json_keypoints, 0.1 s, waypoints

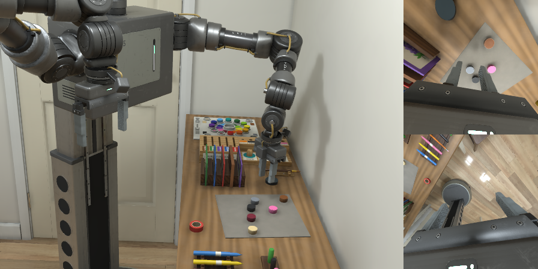R 361 -349 406, 0 0 -100, 0 -100 0, 110. L 472 267 91, 0 0 -100, 93 -38 0, 40. Base. Camera 1106 -1029 833, -53 75 -39, 81 59 5
{"right": {"points": [360.6, -348.7, 525.7, 360.7, -283.7, 405.7, 360.6, -413.7, 405.7]}, "left": {"points": [472.0, 266.6, 210.9, 499.1, 255.6, 90.8, 444.0, 278.2, 91.1]}, "base": [0.0, 0.0, 0.000]}

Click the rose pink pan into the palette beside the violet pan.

{"right": {"points": [360.7, -348.6, 525.6, 360.7, -283.6, 405.6, 360.6, -413.6, 405.6]}, "left": {"points": [525.2, 222.8, 200.4, 552.8, 211.2, 80.4, 497.6, 233.8, 80.3]}, "base": [0.0, 0.0, 0.001]}
